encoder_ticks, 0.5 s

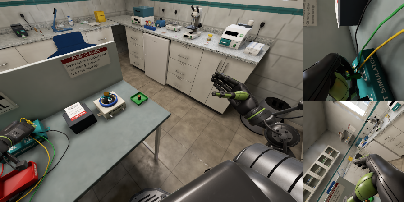R joints -30 13 67 142 -81 44 -123, 296 -386 307, 73 66 17, 66 -75 3, 96, tips 15 -12 123, 21 106 124, 4 106 125, -13 107 122, -28 104 102. L joints 77 67 -101 97 -164 30 -163, 593 398 61, 55 53 -64, -70 72 -1, 2, tips 16 -35 106, 18 -57 108, 6 -45 63, -10 -43 56, -22 -41 51. Torso joints 445. Base. Camera 92 -34 556, 64 -30 -71, -42 -91 0
1708,2192,2811,3664,1121,2551,644,96,15,-12,123,21,106,124,4,106,125,-13,107,122,-28,104,102,2925,2806,902,3148,178,2388,198,2,16,-35,106,18,-57,108,6,-45,63,-10,-43,56,-22,-41,51,445,0,0,2048

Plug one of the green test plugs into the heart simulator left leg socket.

1708,2195,2811,3665,1118,2549,649,96,15,-12,123,21,106,124,4,106,125,-13,107,122,-28,104,102,2859,2805,972,3139,180,2387,168,0,21,-60,88,24,-33,89,6,-45,63,-11,-43,56,-22,-41,51,444,0,0,2048
